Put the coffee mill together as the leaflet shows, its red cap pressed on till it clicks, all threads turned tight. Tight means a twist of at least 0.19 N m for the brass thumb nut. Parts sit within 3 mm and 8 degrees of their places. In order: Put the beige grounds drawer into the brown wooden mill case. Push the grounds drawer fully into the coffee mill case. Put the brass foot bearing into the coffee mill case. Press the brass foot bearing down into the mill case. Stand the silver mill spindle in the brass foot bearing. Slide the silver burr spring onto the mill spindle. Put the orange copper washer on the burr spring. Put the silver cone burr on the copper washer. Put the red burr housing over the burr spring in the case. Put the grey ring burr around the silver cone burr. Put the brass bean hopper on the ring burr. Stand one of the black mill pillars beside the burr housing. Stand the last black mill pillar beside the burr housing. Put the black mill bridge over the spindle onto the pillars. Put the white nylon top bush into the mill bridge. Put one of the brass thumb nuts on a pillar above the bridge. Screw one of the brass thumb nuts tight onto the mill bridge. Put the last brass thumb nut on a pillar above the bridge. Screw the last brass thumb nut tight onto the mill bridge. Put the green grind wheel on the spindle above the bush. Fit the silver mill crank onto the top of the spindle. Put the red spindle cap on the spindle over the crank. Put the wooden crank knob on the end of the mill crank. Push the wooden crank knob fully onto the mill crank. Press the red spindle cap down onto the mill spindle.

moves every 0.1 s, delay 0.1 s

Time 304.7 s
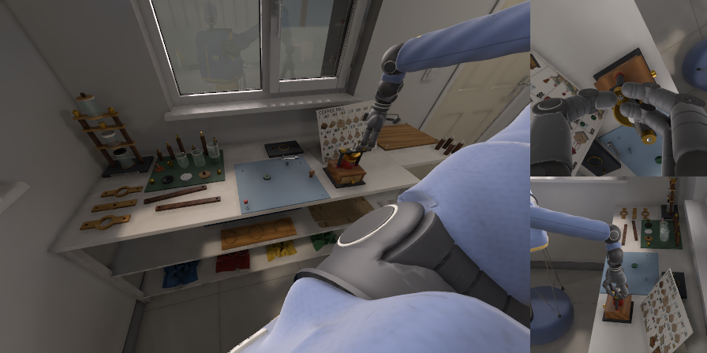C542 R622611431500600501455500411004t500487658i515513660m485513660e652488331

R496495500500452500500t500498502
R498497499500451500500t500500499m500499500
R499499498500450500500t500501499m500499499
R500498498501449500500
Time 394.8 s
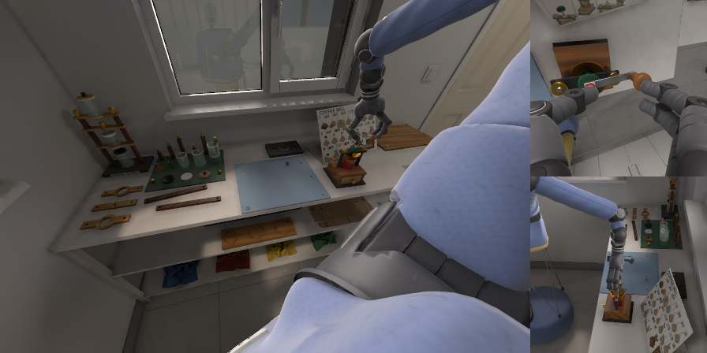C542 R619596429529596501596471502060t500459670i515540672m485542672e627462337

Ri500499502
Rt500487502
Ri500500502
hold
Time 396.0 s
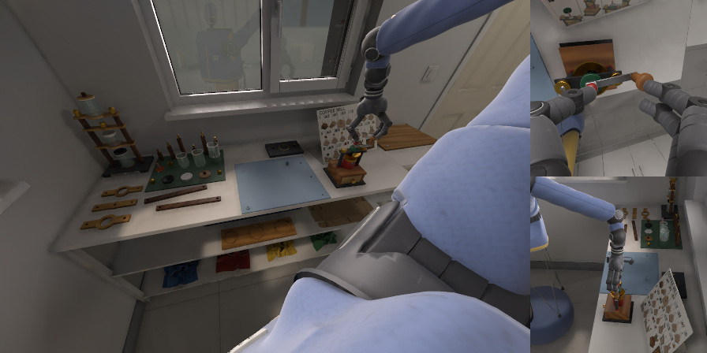C542 R619597429523597501597477502065t500456669i515545673m485542672e630464335

Rt500492502i500495500
hold
R499510498500500501500t500493502i500494500
R499510498499500503500
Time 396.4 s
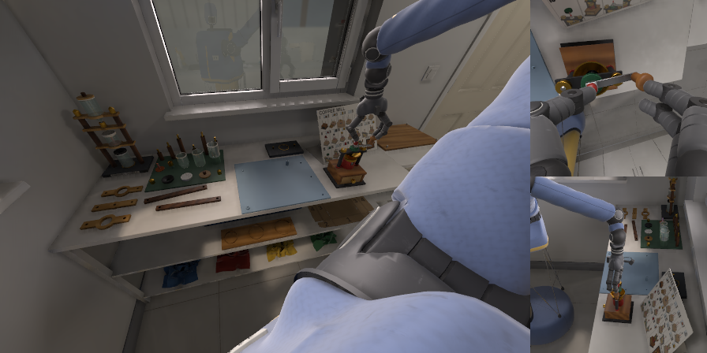C542 R619597429522598501598478502065t500456669i515545672m485542672e631464334

R500510497499499504500t500494503i500493501
R500510498499499504500i500494501
R500510497499500503500t500494503
R499510498499500502500
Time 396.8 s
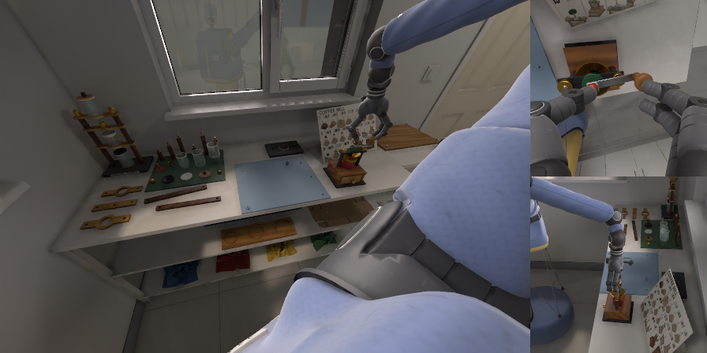C542 R619597429517598501598483502063t500457670i515542672m485542672e633465333

R499510498t500494502
Ri500496502
hold
Rt500495502
R500510498499500502500
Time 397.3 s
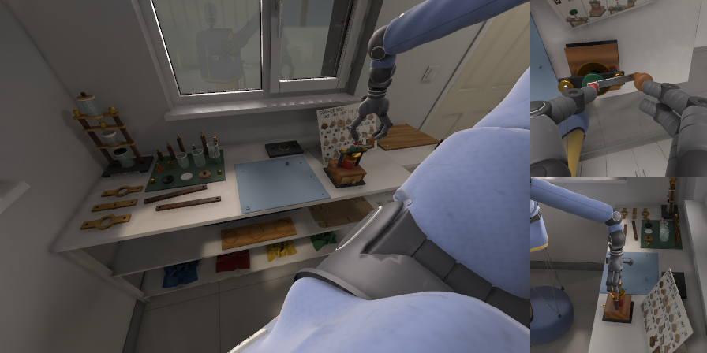C542 R619597429517599501599483502063t500457671i515542672m485542672e634465332

R500511498
R500511498499500503500t500495501i500497502
hold
Rt500496501
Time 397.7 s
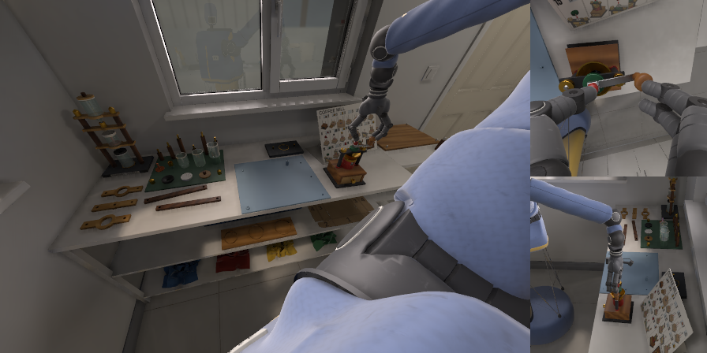C542 R619597429515599502599485502063t500457671i515542672m485542672e635466332

R499511498
hold
Ri500498503
R499509498t500502497i500493491m500494490
R499503498t500511490i500488489m500488488
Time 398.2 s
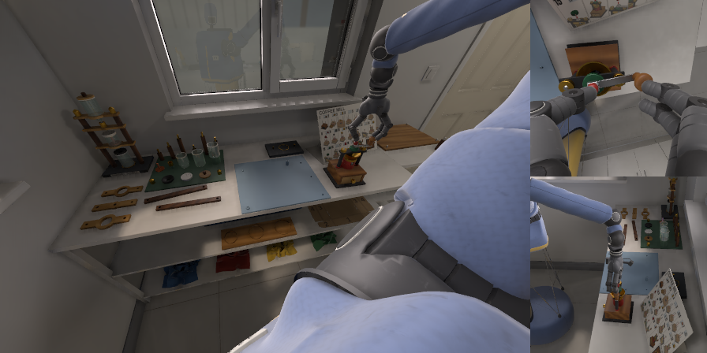C542 R619597429515599502599485502063t500457670i515542672m485542672e635466332

R499495498499499502500t500512489i500487490m500489490
R499485498499498503500i500491495m500490496
R496482497500497503500i500493498
R492488497500496504500t500501499i500494500m500495500
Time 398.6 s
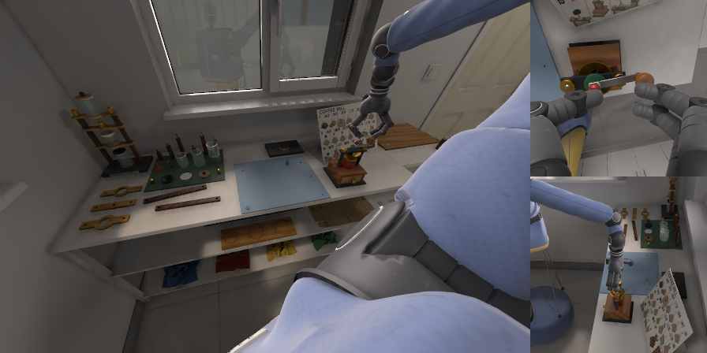C542 R619595428512599500599488504036t500469659i515528660m485528660e634464328

R488496497499496505500t500503500i500495500m500495500
R487502499499495505500t500506500
R487505499499495505500t500503500i500500499m500500499
R487506498500496505500i500499500m500499500
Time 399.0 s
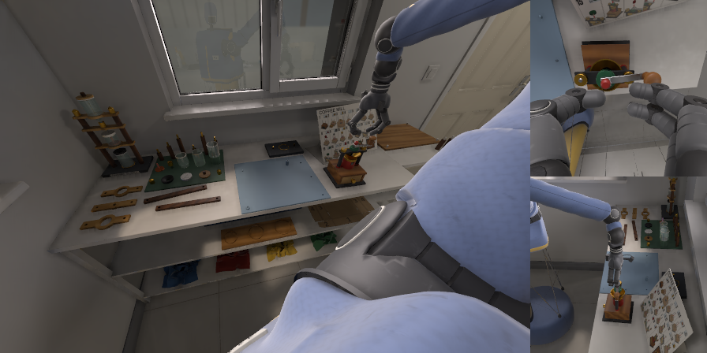C542 R613594428506600500599494511027t500473659i515522660m485522660e636466328

R489507497500496504500
R492508497500497503500t500502499i500497500m500497500
R495508498t500501500i500499500m500499500
R498505499t500503499i500498499m500498499
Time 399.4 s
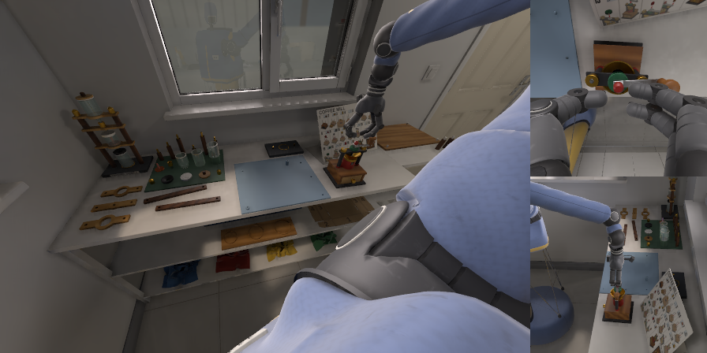C542 R609598427500600500599500516024t500474658i515521660m485521660e639469329

Rt500502500i500501500m500501500
hold
Rt500501501
R500501498
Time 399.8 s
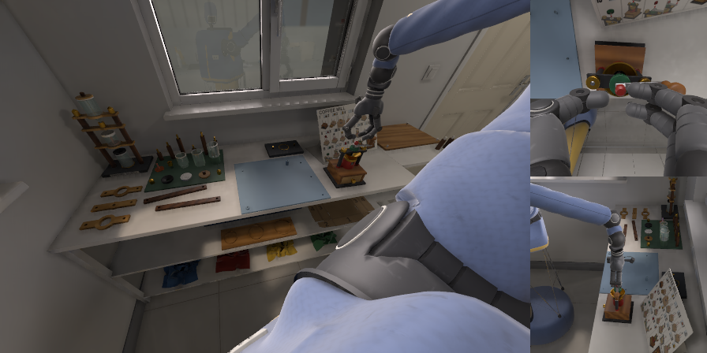C542 R609599427500600500599500516023t500476658i515521660m485521660e639469329

R500509498
R500515498
R500514498
R499508498
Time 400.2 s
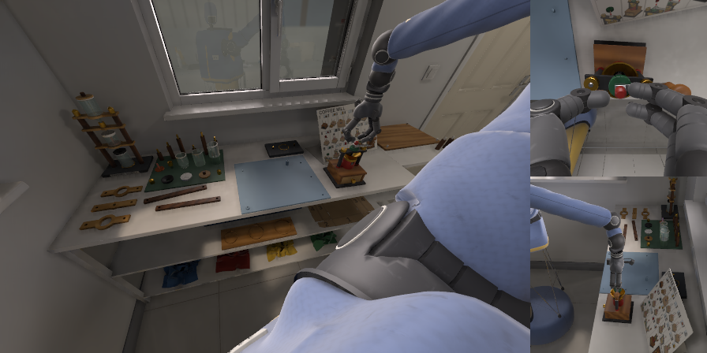C542 R609603427500600500599500516022t500477659i515521660m485522660e640471330

R499503498
hold
hold
Rt500503500i500498500m500498500
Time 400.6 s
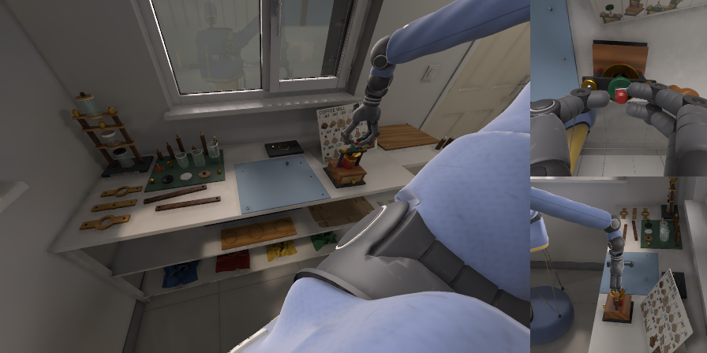C542 R609606427500600500599500516022t500477659i515521660m485522660e640472331

Rt500505500i500496501m500496501
Rt500505500i500495500m500496500
Rt500504500i500495500m500495500
Rt500503500i500495500m500495500
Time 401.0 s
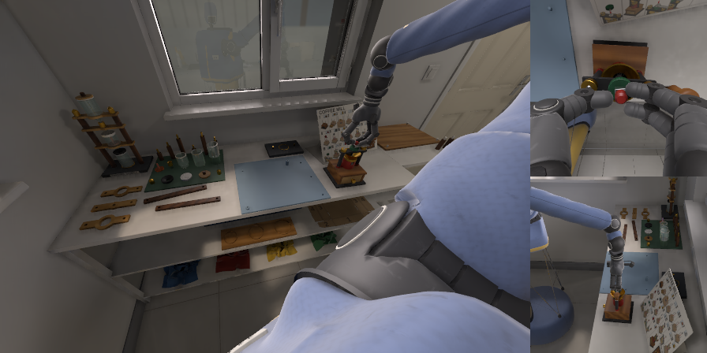C542 R609606427500600500599500516013t500482659i515517660m485517660e640472331

Rt500503500i500495500m500495500
Rt500503500i500495500m500495500
Rt500499500i500499500m500495500
Rt500500499i500499499m500499499
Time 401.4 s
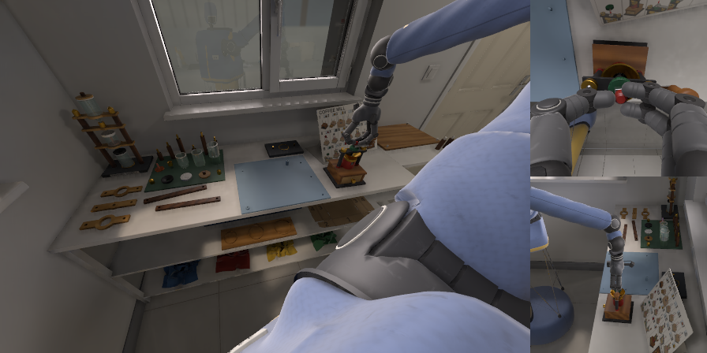C542 R609606427500600500599500516007t500484659i515513661m485512661e640472331

Rt500503498i500498499
Rt500504498i500498499m500499499
Ri500498499
Ri500497499m500497499
Rt500503499
hold
Rt500504498
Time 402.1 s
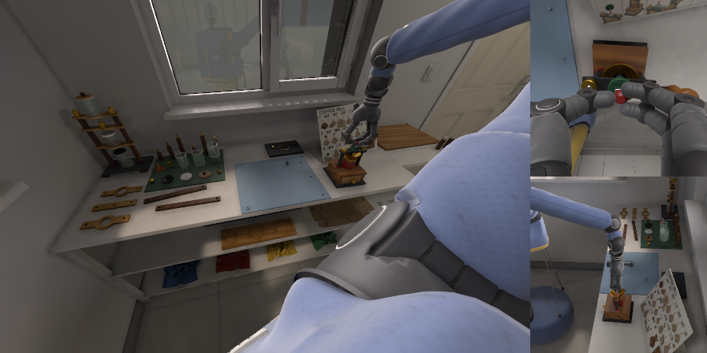C542 R609606427500600500599500516005t500485658i515512660m485512660e640472331

Ri500497498
Ri500496498
Rm500497498
hold
Rt500504498
Rm500497499
hold
R499498499500503500500
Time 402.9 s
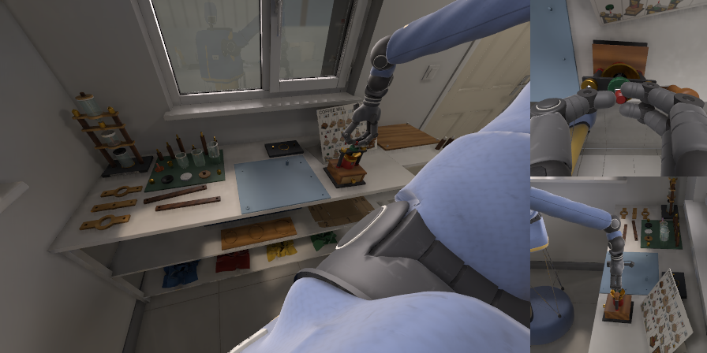C542 R609606427500600500599500516005t500485658i515512660m485512660e640472331

R498498499500507500500
R498498499500506500500t500505498m500496498
hold
hold
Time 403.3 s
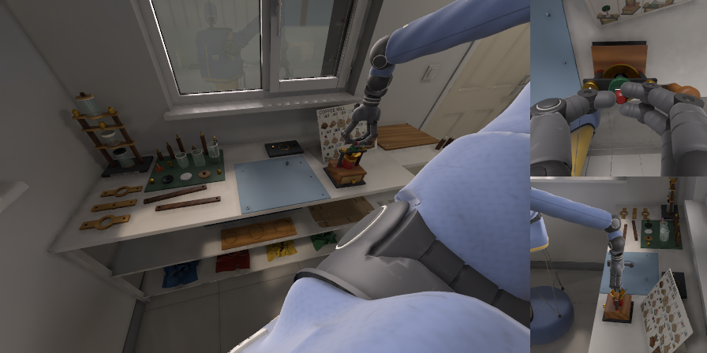C542 R608606427500600500600500509004t500485658i515512660m485512660e641473331

hold
R500498498500503500500
R500498498500504500500
R499499499501503500500
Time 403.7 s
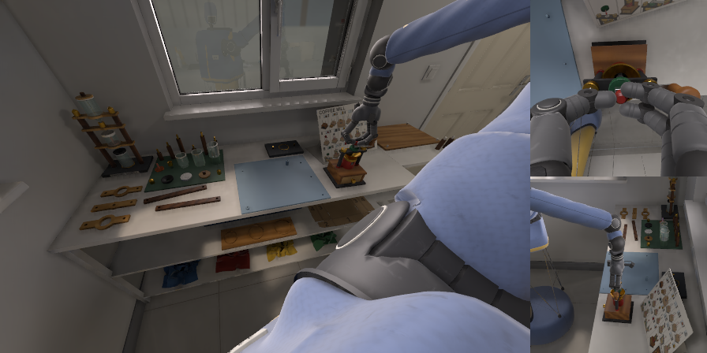C542 R608606427500600500600500506004t500485658i515512660m485512660e641473331

hold
R500498498500500500500
hold
hold
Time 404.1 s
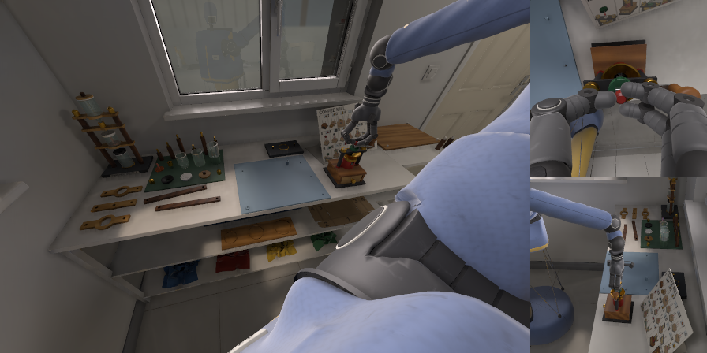C542 R608606427500600500600500505004t500485658i515512660m485512660e641473331

Rt500503499m500497499
Rt500501500i500499500m500499500
Rt500499500i500501500m500501500
Rt500498500i500502500m500502500
Rt500497499i500503499m500503499
Rt500496500i500504500m500504500
Rt500489500i500514500m500514500
Rt500482502i500521500m500521500
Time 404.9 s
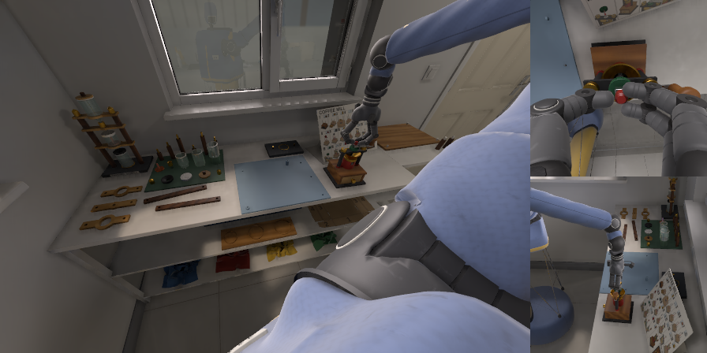C542 R608606427500600500600500505013t500481659i515516660m485516660e641473331

Ri500517501m500517501
Rt500491501
Ri500503501m500503501
hold
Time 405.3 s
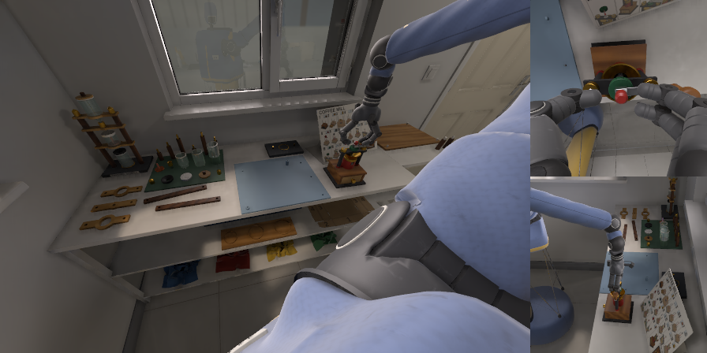C542 R608606427500600500600500505049t500464660i515535661m485535661e641473331

R500497499
R500491499
R499482499
R499468498
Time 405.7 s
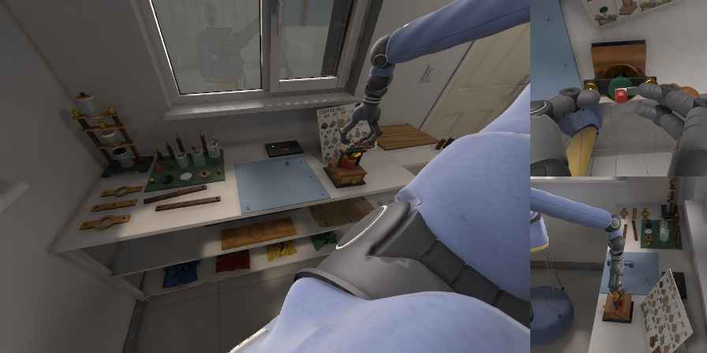C542 R608604427500600500600500505050t500463660i515535661m485535661e640472330

R500456498
R500448499
R496447499e488482491
R486455498e488485495
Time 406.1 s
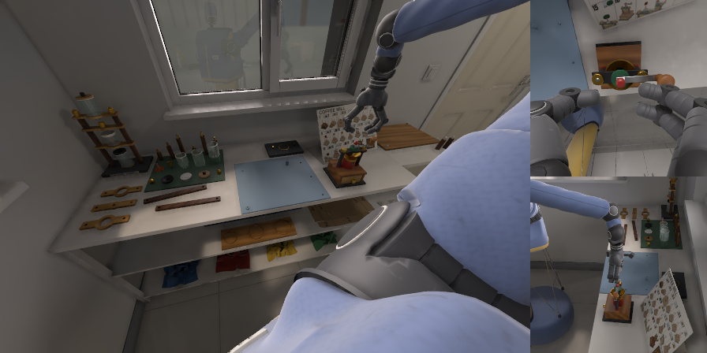C542 R608585427500600500600500505050t500463660i515535661m485535661e636462323

R477467498
R476482498
R481493497
R490498497
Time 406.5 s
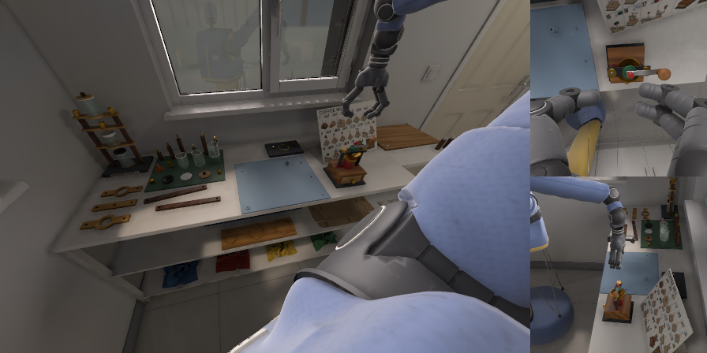C542 R600573427501600500600499505050t500463660i515535661m485535661e631458323

R497498498500500501500
hold
hold
hold
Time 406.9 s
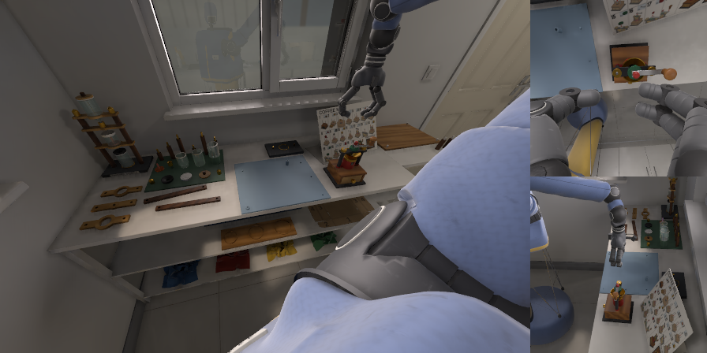C542 R598573427500600500600500505050t500463660i515535661m485535661e631458323

hold
hold
hold
hold
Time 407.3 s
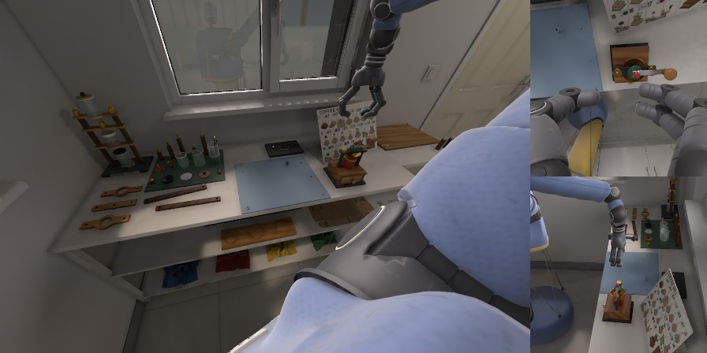C542 R598573427500600500600500505050t500463660i515535661m485535661e632458323

hold
hold
hold
hold
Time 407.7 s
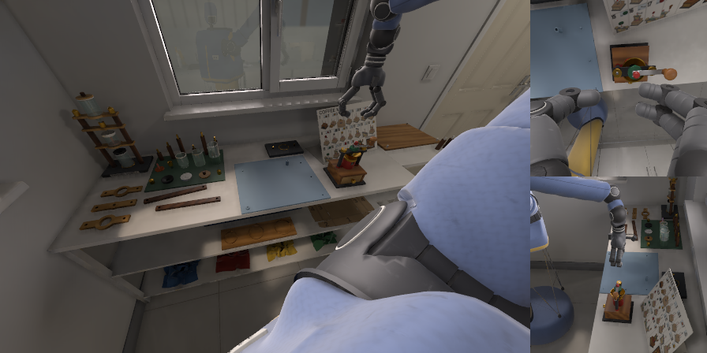C542 R598573427500600500600500505050t500463660i515535661m485535661e632458323

done
